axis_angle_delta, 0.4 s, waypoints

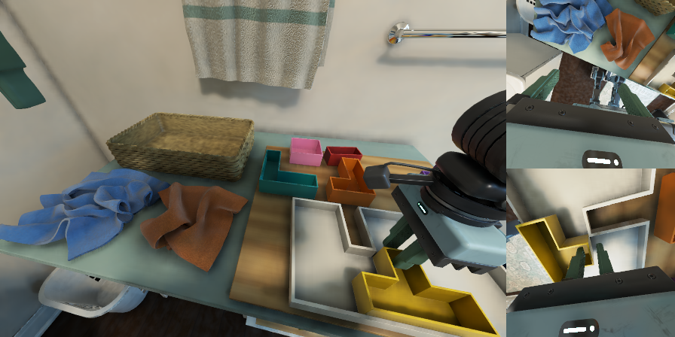R 384 -234 50, 0 1 -100, 98 -19 0, 22. L 414 264 287, 0 0 -100, 0 -100 0, 110. Base. Camera 257 0 328, 78 0 -63, 0 -100 0

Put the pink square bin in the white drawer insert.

right position: 0.2 0.0 1.7; rotation: 0.02 1.00 -0.08 0.1; gripper: 2.3
left position: 0.0 0.0 0.0
base: 0.0 0.0 0.0
